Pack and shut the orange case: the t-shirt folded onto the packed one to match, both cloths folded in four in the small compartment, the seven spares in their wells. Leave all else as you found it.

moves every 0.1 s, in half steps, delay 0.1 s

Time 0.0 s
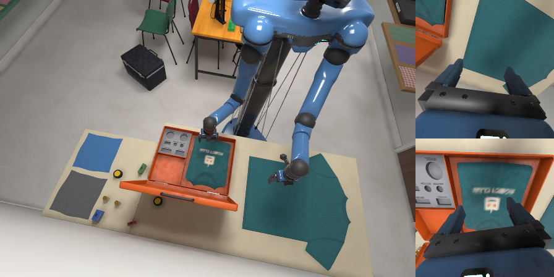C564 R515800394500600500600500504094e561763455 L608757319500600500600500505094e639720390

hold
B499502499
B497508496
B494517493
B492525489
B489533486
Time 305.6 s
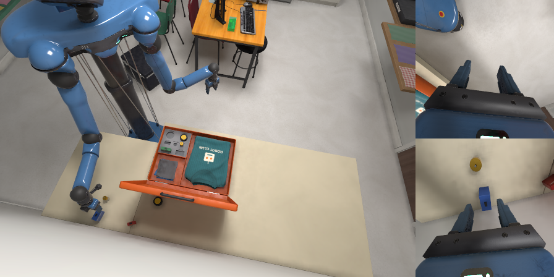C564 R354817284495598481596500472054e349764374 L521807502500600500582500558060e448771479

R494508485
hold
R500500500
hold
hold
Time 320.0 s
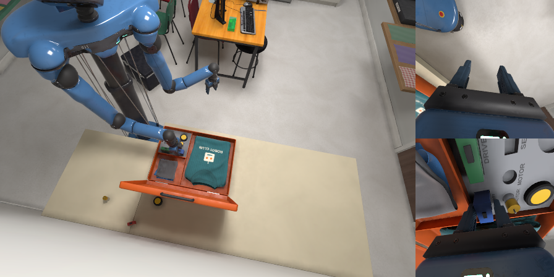C564 R467832385520598497516500599041e378766405 L521807503500600500582500558060e448771479

R499492498
R499476498
R499458498
R499448498
R500458500
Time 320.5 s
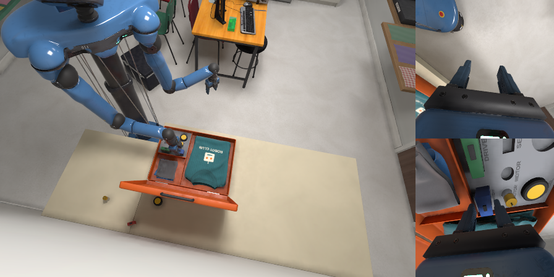C564 R467823385520598496516500599042e377767405 L521807502500600500582500558060e448771479

R500482500
R500496500
R500500500
hold
R494494499500502500500
R483482497500504500500
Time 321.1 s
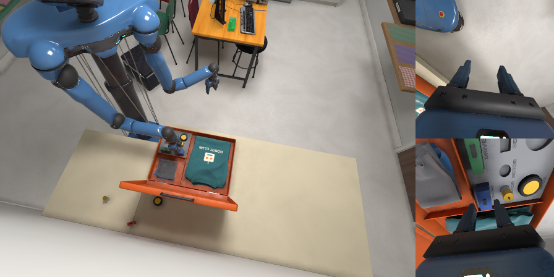C564 R467821385520598496517500599042e377767405 L521807502500600500582500558060e448771479

R475476496500506500500
R474476494502508499503
R474474494502510499500
R471476494500510500500
R469478491500508500500
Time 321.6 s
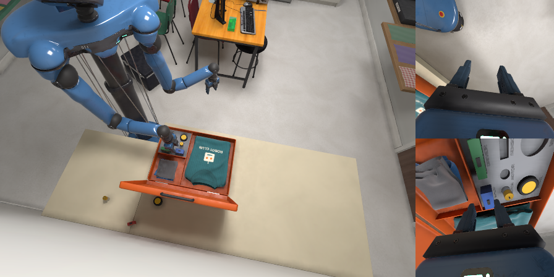C564 R460814384521598495524500597042e371769406 L521807503500600500582500558060e448771479

R465480489500510500504
R462484488500510500500
R459488488500512500500
R452490485500514500500
R445492483500514500500
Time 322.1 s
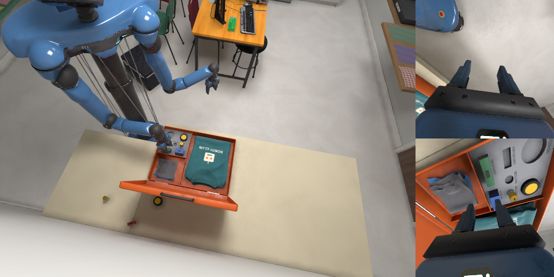C564 R450810380520598493534500594046e362771408 L521807503500600500582500558060e448771479

R440494479499514498500
R434494477497516500504
R426492472497516500500
R419492470499518498505
R416494467499518498500
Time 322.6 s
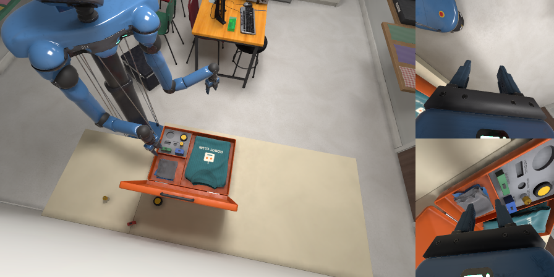C564 R431808374520597489547500588050e348772412 L521807502500600500582500558060e448771479

R414494464499520498500
R413494459497522500500
R414496454497520500503
R420496447499520498500
R427496444499522498500
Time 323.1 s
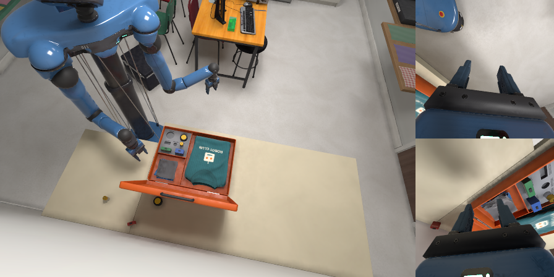C564 R410806364520597485562500579054e338772419 L521807503500600500582500558060e448771479

R438498439497524500500
R449500433496524498503
R461502427496522498500
R470504418494520499500
R473506408494520499500
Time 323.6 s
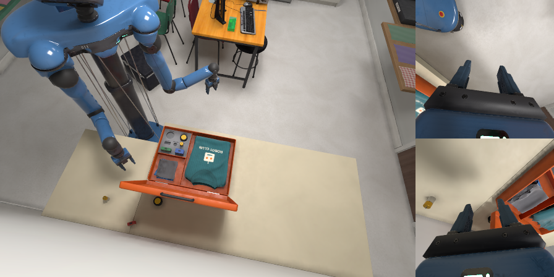C564 R393806344518596478578499562057e341772420 L521807503500600500582500558060e448771479

R474510403493520497503
R475512402493518497500
R475514402493518497500
R478516405493518497500
R481516410494518499503
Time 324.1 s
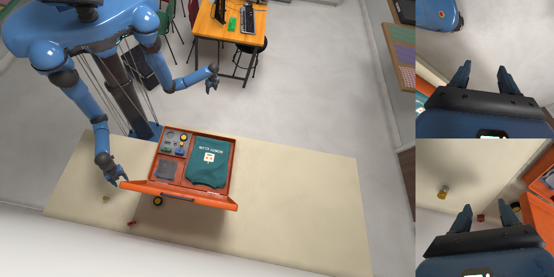C564 R387809321517594471587500549060e347772409 L521807502500600500582500558060e448771479

R484516417494516499500
R488516425496514498500
R495516435496510498500
R503516439494506499500
R512518445
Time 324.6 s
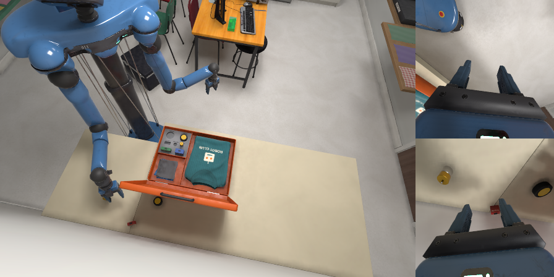C564 R383814297514593465593500536063e352770392 L521807502500600500582500558060e448771479

R520518449497502500500
R525518452497502500500
R528516457497502500500
R531516460497502500500
R530516463499502498500
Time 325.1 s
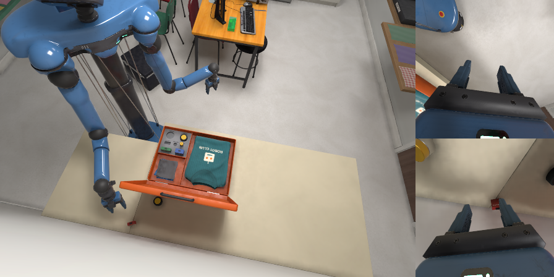C564 R389819284513592463594500534063e357766381 L521807502500600500582500558060e448771479

R530516466499502498500
R531514468497502500500
R530514470497502500500
R527514473
R527512476499502498500
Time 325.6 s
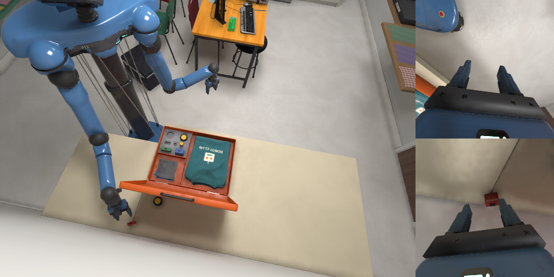C564 R397824275513591461595500532063e362760371 L521807502500600500582500558060e448771479

R527512476
R520508483497500500500
R508502494
hold
hold
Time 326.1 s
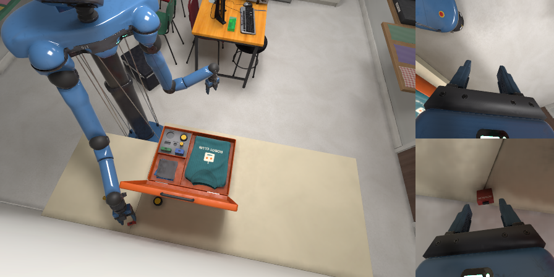C564 R402827270513591460595500532063e365757367 L521807502500600500582500558060e448771479

hold
hold
hold
hold
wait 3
R503510493
